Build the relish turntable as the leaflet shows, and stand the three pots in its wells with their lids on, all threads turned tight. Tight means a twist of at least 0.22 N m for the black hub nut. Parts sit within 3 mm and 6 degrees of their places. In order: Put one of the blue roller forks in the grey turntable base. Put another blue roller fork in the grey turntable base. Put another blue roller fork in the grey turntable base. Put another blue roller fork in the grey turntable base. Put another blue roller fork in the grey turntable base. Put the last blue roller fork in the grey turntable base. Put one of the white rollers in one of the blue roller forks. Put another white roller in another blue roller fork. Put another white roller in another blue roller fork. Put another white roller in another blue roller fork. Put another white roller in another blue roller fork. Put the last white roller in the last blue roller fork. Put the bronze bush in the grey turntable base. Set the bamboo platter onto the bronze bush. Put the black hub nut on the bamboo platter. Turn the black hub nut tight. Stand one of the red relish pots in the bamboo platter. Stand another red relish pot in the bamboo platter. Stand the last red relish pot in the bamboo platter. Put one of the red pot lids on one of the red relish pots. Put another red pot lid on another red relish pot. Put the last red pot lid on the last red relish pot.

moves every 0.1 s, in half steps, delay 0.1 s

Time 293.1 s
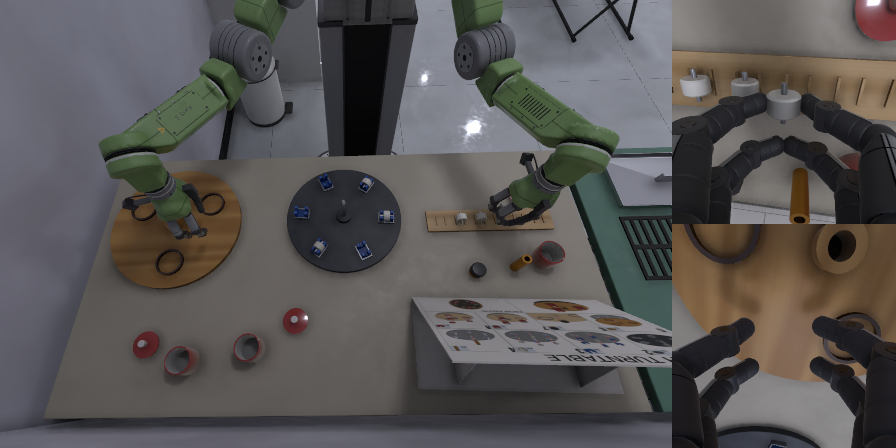C565 R411673335500600500471500596043t518470647i518530647m482529646r482470646e449612402 L596678340490600499599510504020t518518647i518481646m482494642r482507642e576623414

L395482528502488498500t500490497i500513496
L385486532502488498500t500491497
L379490532500488498500m500499500
L379494532500486498500t500492497i500512496r500501501
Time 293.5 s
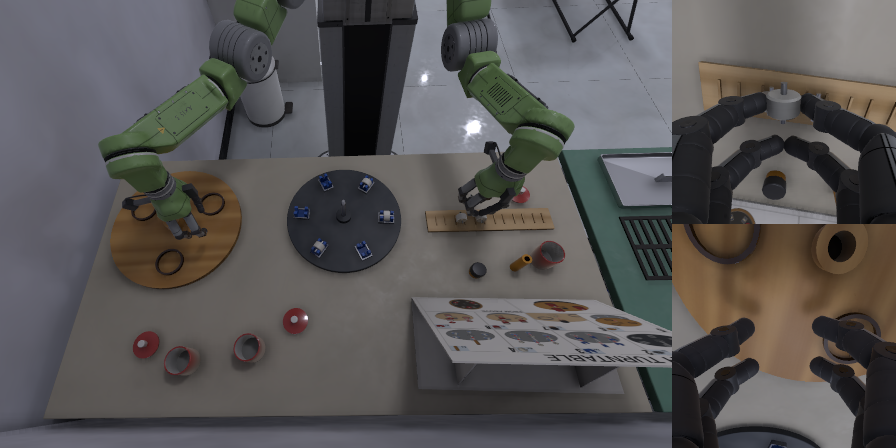C565 R411673335500600500471500596043t518470647i518530647m482529646r482470646e449612402 L574675345493600500599507512021t518518647i518481647m482493643r482508642e569625422

L379496534502486498500i500511496m500498500r500502501
L381498532502486498500
L379500532502486500500i500511497
L379502532500486500500
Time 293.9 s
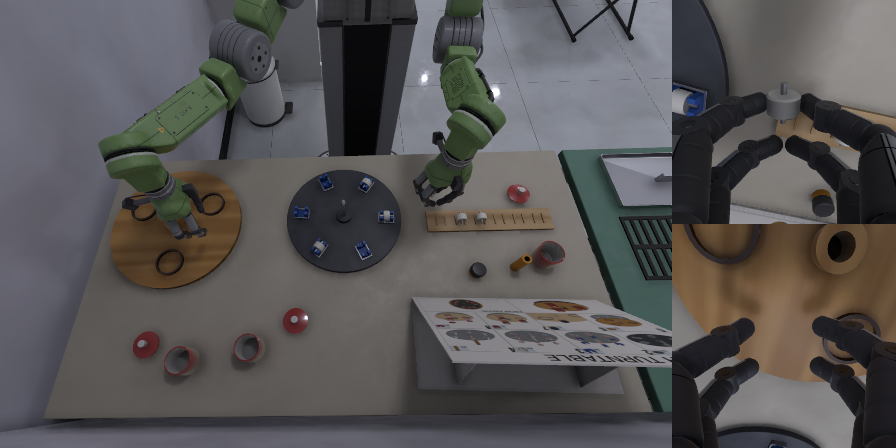C565 R411673335500600500471500596043t518470647i518530647m482529646r482470646e449612402 L550674352496600500597504522021t518518647i518480646m482491643r482510643e566627427

L379502532500486500500i500513496m500501500r500499500
L379504532500486500500
L379504532502486498500
L379506532502486498500
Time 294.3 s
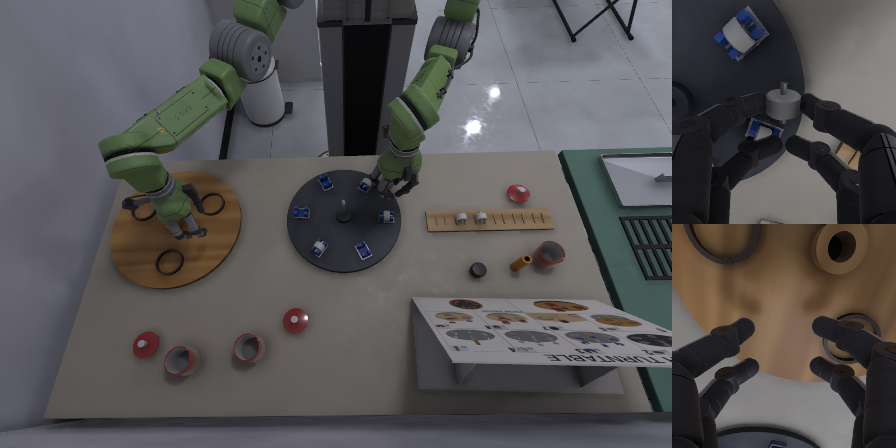C565 R411673335500600500471500596043t518470647i518530647m482529646r482470646e449612402 L524675358498600499595502532021t518518647i518480647m482492643r482509643e561628425

L379506532500486500500
L387508530500488500500i500512496m500499500r500501500
L399508526500490500500
L422506520500490500500t500493497i500511496m500498500
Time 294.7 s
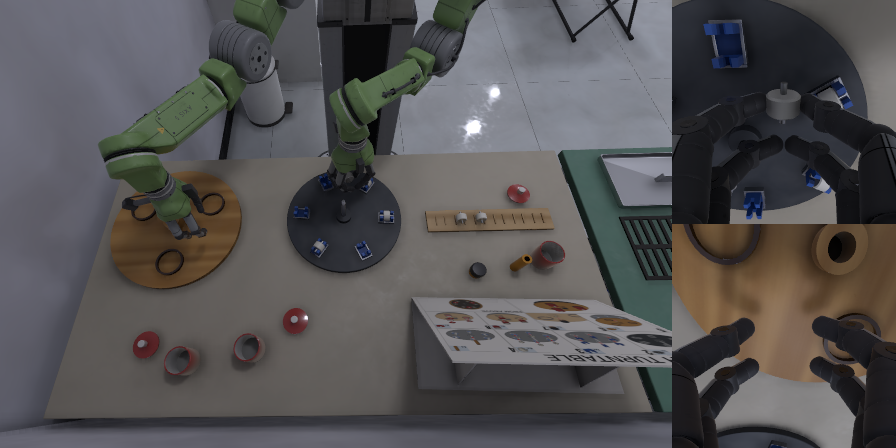C565 R411673335500600500471500596043t518470647i518530647m482529646r482470646e449612402 L501676364500600499591500540021t518518647i518480647m482492643r482509643e551627420

L448506515m500499500
L472504509t500492498i500513496m500501500
L490502504500498502500t500490497i500515495m500504499r500497499
Lt500489496i500516494m500505498r500495498
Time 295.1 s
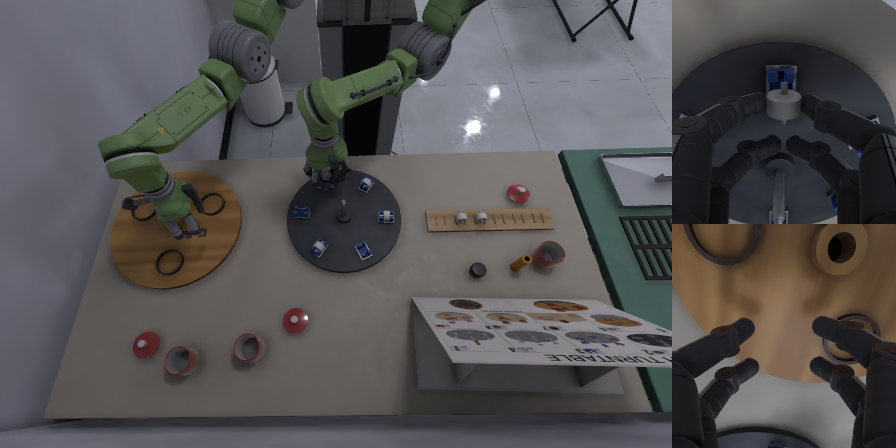C565 R411673335500600500471500596043t518470647i518530647m482529646r482470646e449612402 L490678367501600499590500544021t518518647i518481647m482491643r482510643e547627418

Li500515495m500503499r500497499
Lt500491497i500513496m500499500r500500501
Lt500492497i500512496m500498501r500502501
Li500511496m500498501
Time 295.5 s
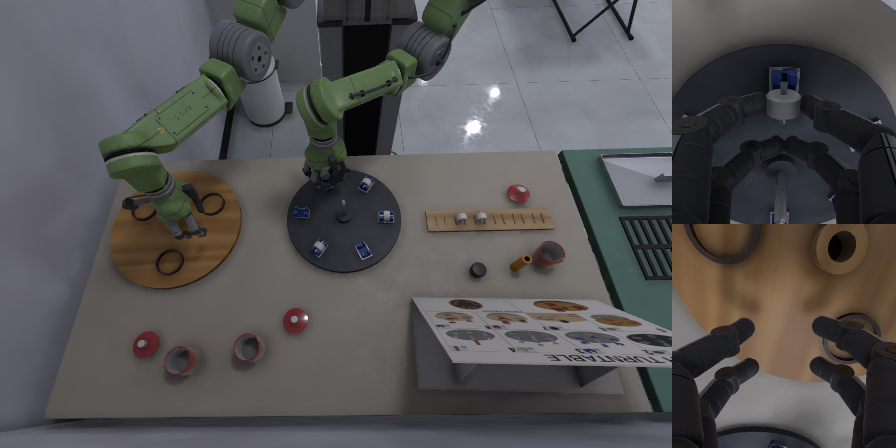C565 R411673335500600500471500596043t518470647i518530647m482529646r482470646e449612402 L490678367500600499590500544021t518518647i518481647m482493643r482508643e547627418

Lt500493498m500498501r500502501
L504498502i500510497m500498501
Lt500494498
Lm500498500r500502500
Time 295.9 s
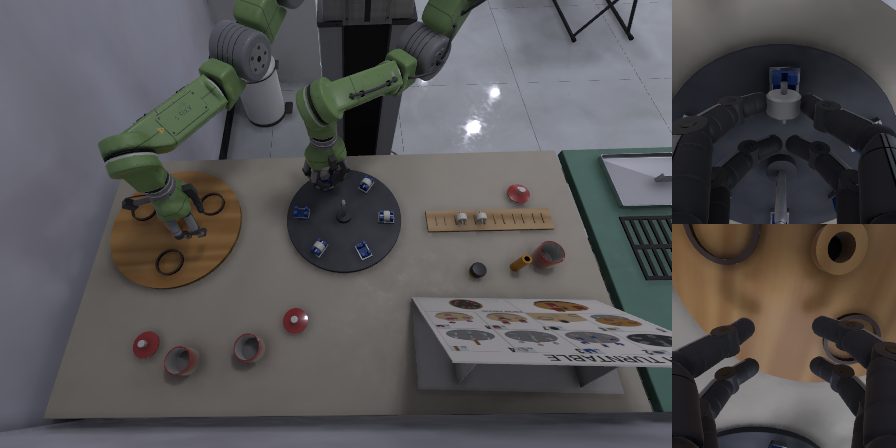C565 R411673335500600500471500596043t518470647i518530647m482529646r482470646e449612402 L491678367500600499590500544021t518518647i518481647m482491644r482510644e547627418

Li500509497m500498500
L502500502t500494498r500502500
L502508500t500493498i500510497m500501500r500500499
L502518500t500492497i500512496m500502499r500498499
L502528500t500491497i500513496m500503499r500497499
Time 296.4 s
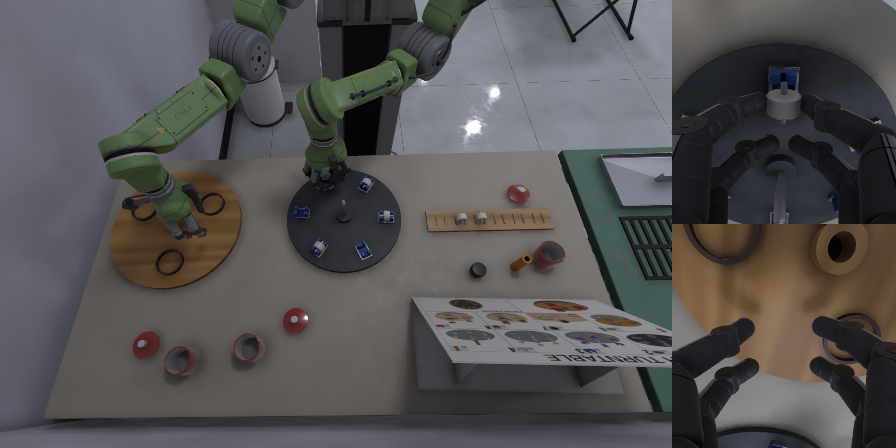C565 R411673335500600500471500596043t518470647i518530647m482529646r482470646e449612402 L491679367500600500590500544021t518518647i518481647m482490644r482511644e547627418

L502532500
L502526500
L502516502
L502506502t500492497i500512496
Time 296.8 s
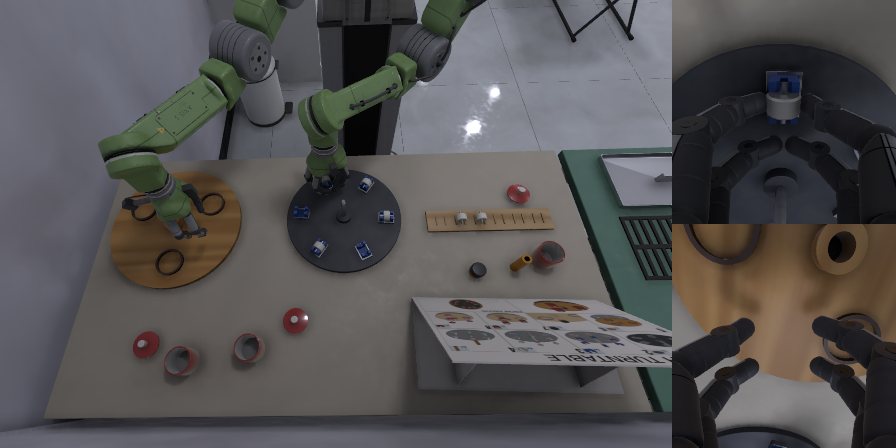C565 R411673335500600500471500596043t518470647i518530647m482529646r482470646e449612402 L491685366501600500590500544021t518518647i518481647m482492643r482509643e547628419

Li500511496m500499500r500501500
L502502502r500502501
Lt500493498m500499501
Lt500494498i500509497r500501500
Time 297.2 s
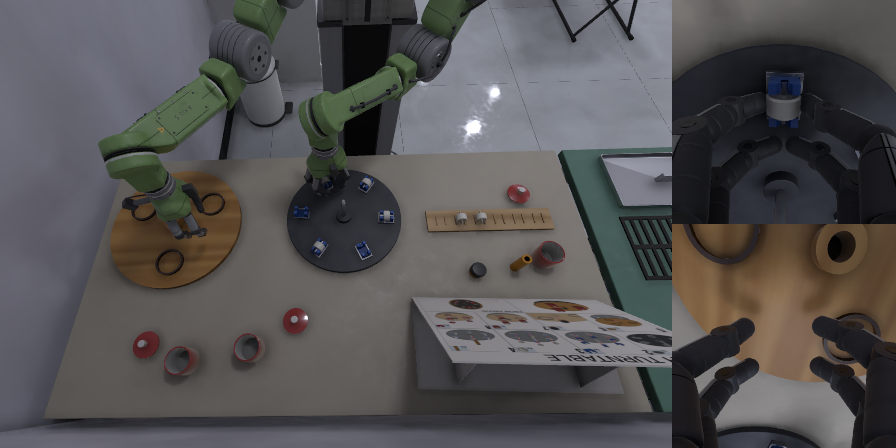C565 R411673335500600500471500596043t518470647i518530647m482529646r482470646e449612402 L491685366500600499590500544021t518518647i518481646m482491643r482510644e547628418

Lt500498499i500503499m500501500r500499499
L502500504t500500499i500499500m500500499
Lt500501500i500499500m500499499r500501500
Lt500502500i500498500m500497500r500502500
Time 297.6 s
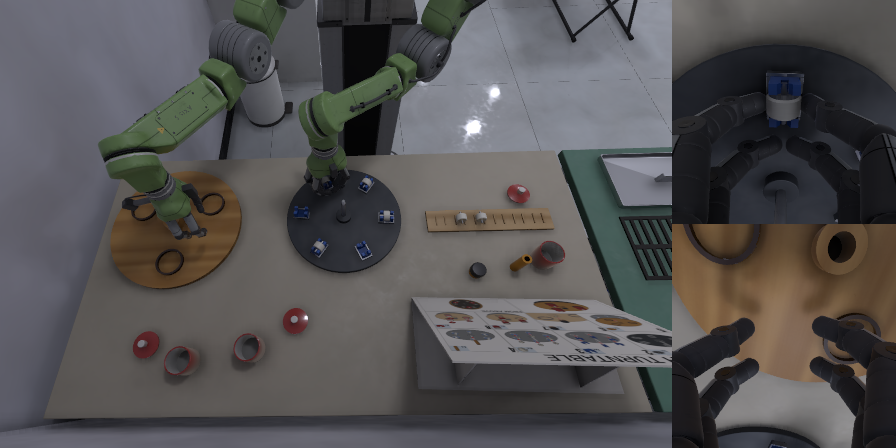C565 R411673335500600500471500596043t518470647i518530647m482529646r482470646e449612402 L491685366500600500590500544024t518519647i518479646m482491643r482510643e548628419

L502498502t500502500i500498500m500497500r500503500
L502496502t500505500i500495500m500493501r500507501
L502478502t500505500m500490502r500510502
L502460500i500498500m500489503r500510503
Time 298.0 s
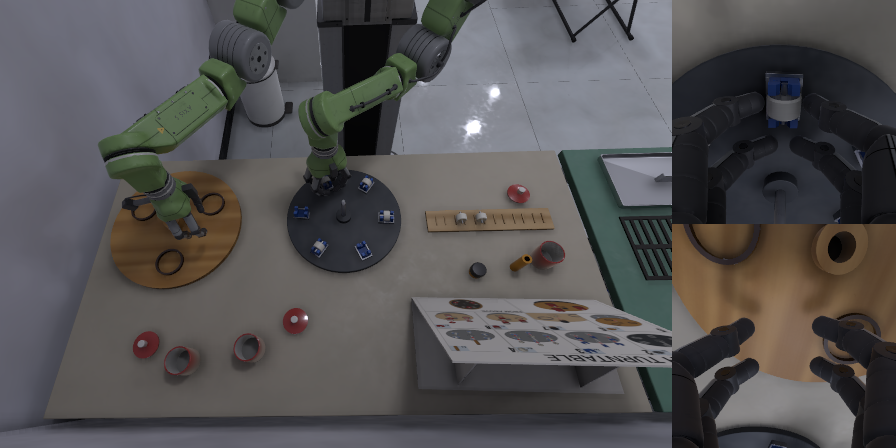C565 R411673335500600500471500596043t518470647i518530647m482529646r482470646e449612402 L491684367500600500590500544032t518524647i518475647m482484644r482516644e548628419

L512454496500502500500m500492502r500508502
L524460494500504500500m500495502r500505502
L548468489500506502500m500497501
L572476481500508502500
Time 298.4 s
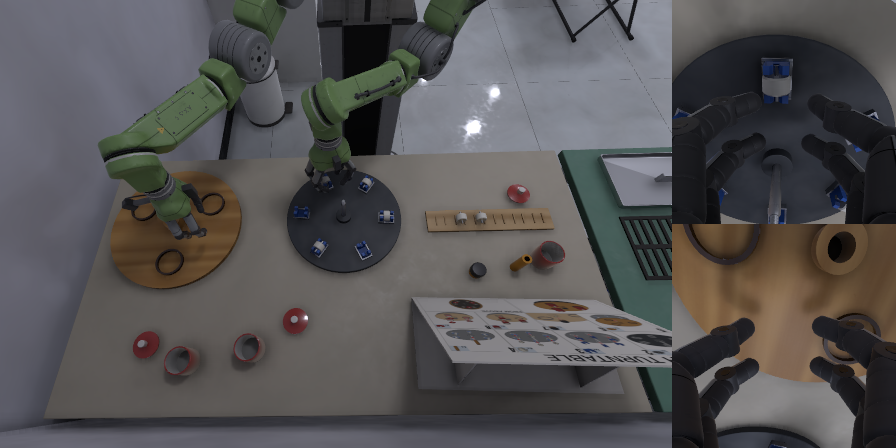C565 R411673335500600500471500596043t518470647i518530647m482529646r482470646e449612402 L495676365499600499591501542034t518525647i518475647m482476647r482524646e550627419

L599484474500512502500r500501500
L615488470500514502500
L623492468500516502500
L623496466500516502500
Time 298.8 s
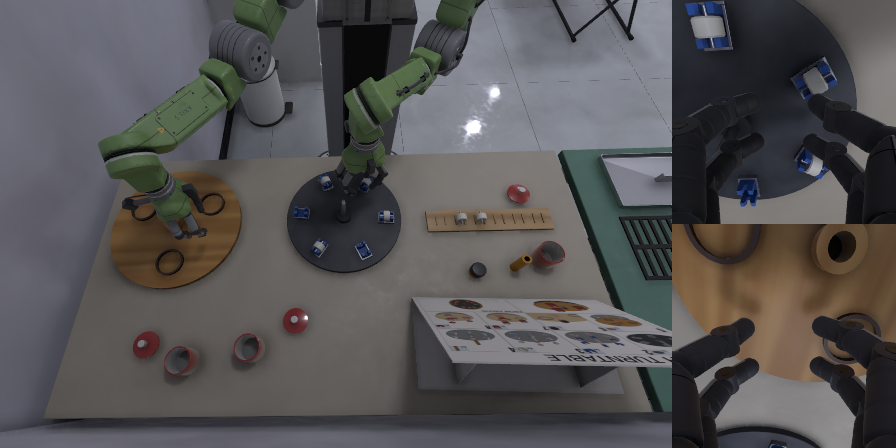C565 R411673335500600500471500596043t518470647i518530647m482529646r482470646e449612402 L517673359497600500594503533034t518525647i518475647m482476647r482525647e559628423

L623498466500516502500
Re500502498 L623502466500516502500e526488509
L623504466498516502500
L623506466498516502500
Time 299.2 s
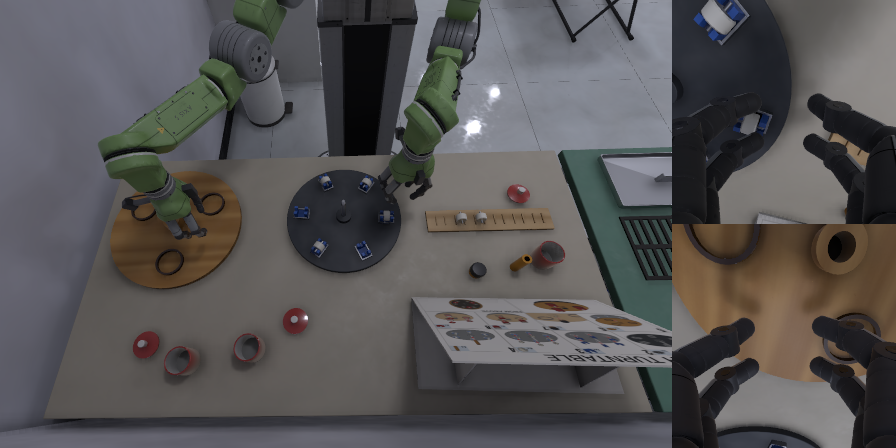C565 R411673335500600500471500596043t518470647i518530647m482529646r482470646e449612402 L542673352494600500597506522034t518525647i518475647m482476647r482525647e565626425

L623510468498516502500
L623510466498516502500
L623510466498516502500
L623510466498516502500
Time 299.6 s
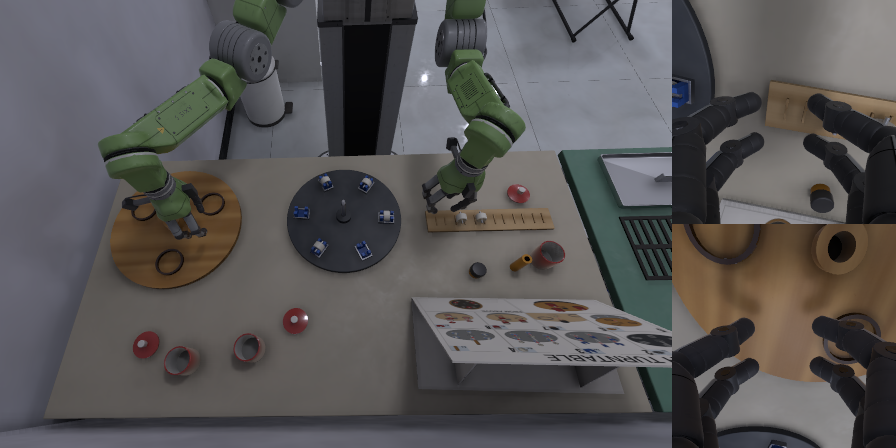C565 R411673335500600500471500596043t518470647i518530647m482529646r482470646e449612402 L567675345491600500599509511034t518525647i518475647m482476647r482525647e569625421

L611510470498514500500
L595510474498512500500
L568508481498508500500
L542506491500504500500
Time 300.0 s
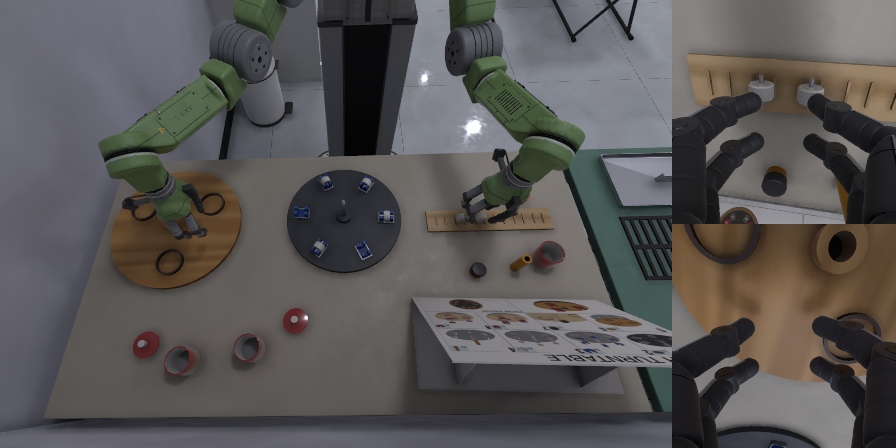C565 R411673335500600500471500596043t518470647i518530647m482529646r482470646e449612402 L586677339489599500599511502034t518525647i518475647m482476647r482525647e574624414

L520504496
hold
hold
L500498502
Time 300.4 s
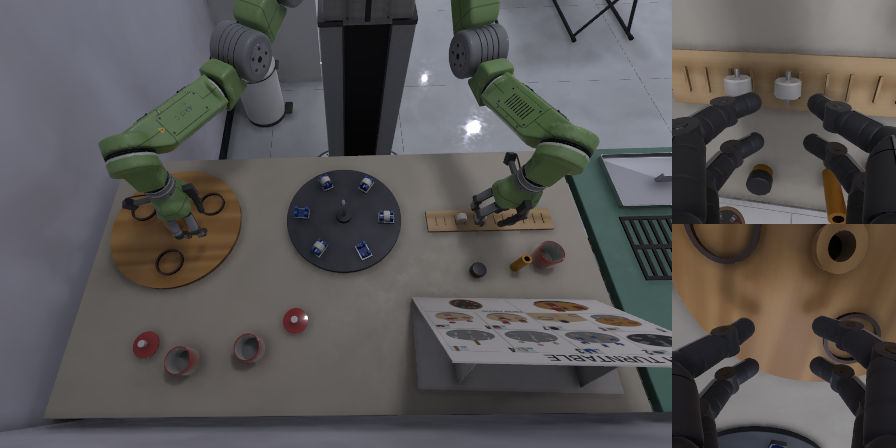C565 R411673335500600500471500596043t518470647i518530647m482529646r482470646e449612402 L589678339489599500599511502034t518525647i518475647m482476647r482525647e575623412

Re500510498 L500500502e500514498
L500514502e500516500
L500530502498500500500
L500534500
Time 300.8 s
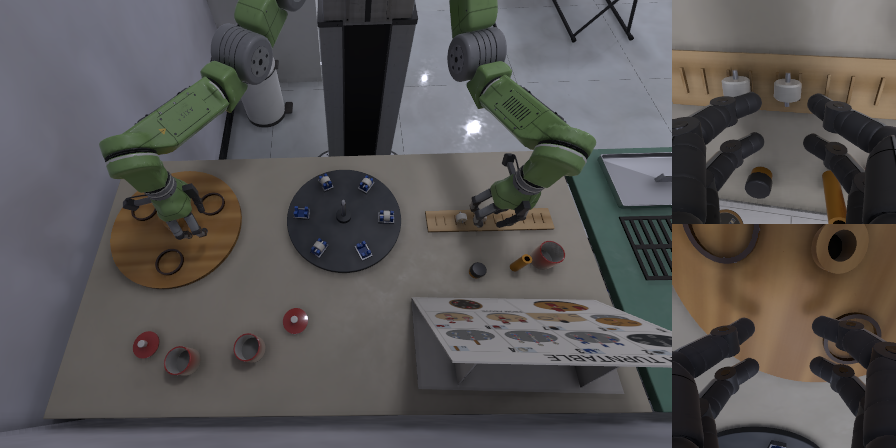C565 R411673335500600500471500596043t518470647i518530647m482529646r482470646e449613402 L589681338490599500599510502034t518525647i518475647m482476647r482525647e575626413

L500534502
L500526502
L500520502t500497500i500502500m500502500r500498500
L500512502t500495500i500505500m500505500r500495500
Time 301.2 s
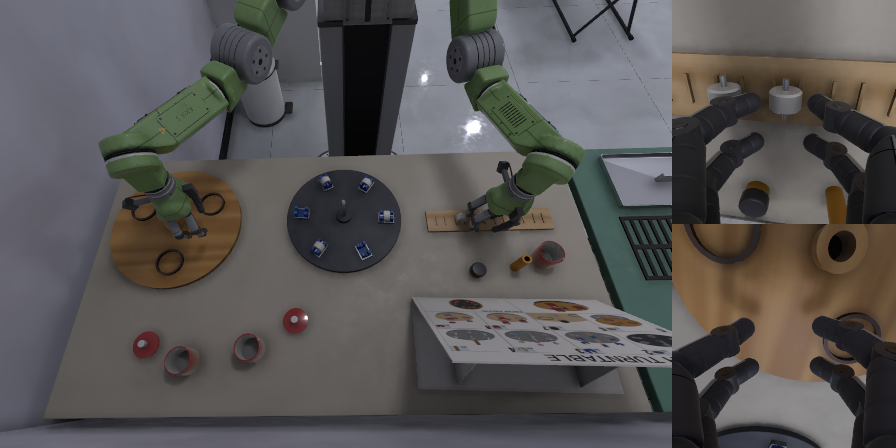C565 R411673335500600500471500596043t518470647i518530647m482529646r482470646e449613402 L589687338490599500599510502033t518525647i518475647m482476647r482525647e575627413

Lt500495500
L500500502t500495500i500505500m500505500r500495500
Lt500495500i500505500m500505500r500495500
Lt500499500i500501500m500501500r500499500
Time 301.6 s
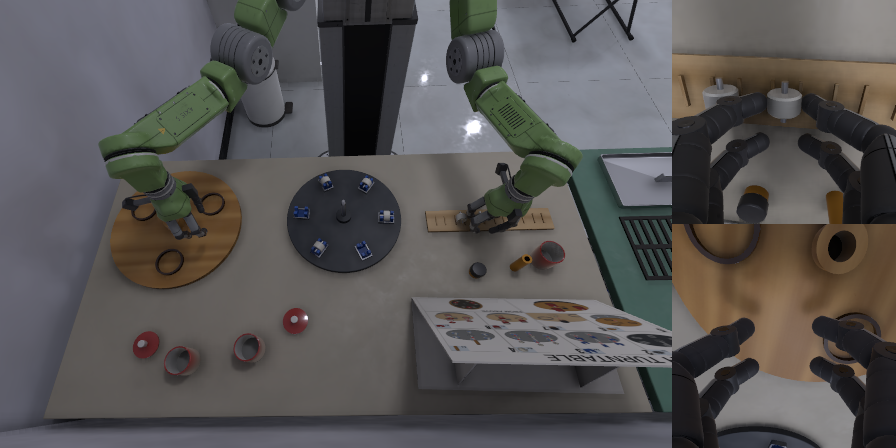C565 R411673335500600500471500596043t518470647i518530647m482529646r482470646e449613402 L589687338490599499599510502023t518519647i518480647m482482647r482519647e575627413

Lt500494497i500508497m500507497r500493497
Lt500489495i500515494m500513494r500487494
Lt500486494i500519492m500517493r500483493
L502490502i500519492
